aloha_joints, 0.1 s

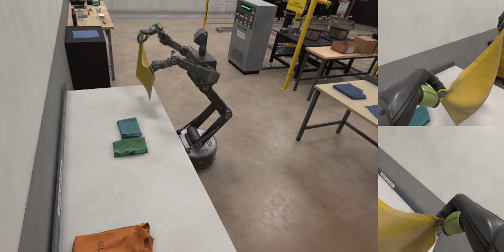R joints 107 51 -63 106 70 -63 38, 534 -142 1297, 55 26 -79, 72 33 61, 0, tips 13 38 124, 21 49 125, 2 47 126, -13 47 122, -27 49 110. L joints 144 66 -122 112 105 -39 41, 491 197 1189, 20 -49 -85, -93 17 -33, 0, tips 15 -43 123, 20 -56 126, 4 -54 125, -12 -49 121, -28 -50 110. Torso joints 387. Base. Camera 870 2022 2001, -30 -76 -58, -95 31 8
[2.522, 1.156, -2.132, 1.960, 1.828, -0.685, 0.715, 0.00, 0.015, -0.043, 0.123, 0.020, -0.056, 0.126, 0.004, -0.054, 0.125, -0.012, -0.049, 0.121, -0.028, -0.050, 0.110, 1.867, 0.883, -1.095, 1.854, 1.222, -1.097, 0.662, 0.00, 0.013, 0.038, 0.124, 0.021, 0.049, 0.125, 0.002, 0.047, 0.126, -0.013, 0.047, 0.122, -0.027, 0.049, 0.110, 0.387, 0.000, 0.000, 0.000]

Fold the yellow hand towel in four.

[2.529, 1.155, -2.087, 1.976, 1.678, -0.745, 0.776, 0.00, 0.018, -0.062, 0.114, 0.020, -0.041, 0.120, 0.004, -0.049, 0.123, -0.012, -0.049, 0.121, -0.028, -0.050, 0.110, 1.876, 0.889, -1.129, 1.910, 1.140, -1.147, 0.773, 0.00, 0.018, 0.059, 0.115, 0.020, 0.034, 0.119, 0.005, 0.041, 0.122, -0.013, 0.047, 0.122, -0.027, 0.049, 0.110, 0.386, 0.000, 0.000, 0.000]
